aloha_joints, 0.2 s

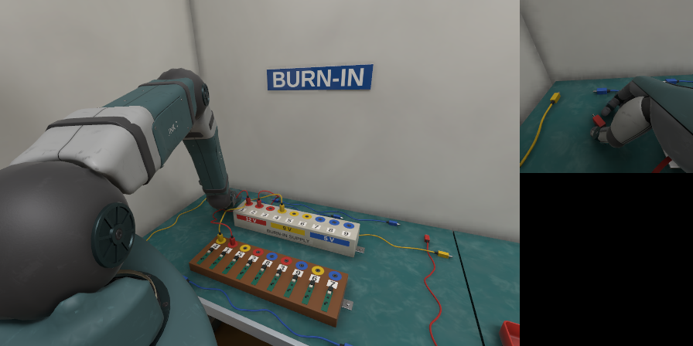R joints -41 73 84 -32 58, 563 487 13, 2 70 -72, 100 -3 0, 14, tips 16 26 124, 15 67 125, 7 44 74. Torso joints 714. Base. Camera 62 -236 508, 64 66 -39, 70 -71 -6
[-0.717, 1.269, 1.464, -0.553, 1.015, 0.15, 0.016, 0.026, 0.124, 0.015, 0.067, 0.125, 0.007, 0.044, 0.074, 0.714, 0.000, 0.000, 0.000]

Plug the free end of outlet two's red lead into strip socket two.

[-0.717, 1.273, 1.459, -0.550, 1.015, 0.09, 0.015, 0.030, 0.124, 0.015, 0.063, 0.125, 0.007, 0.044, 0.075, 0.713, 0.000, 0.000, 0.000]
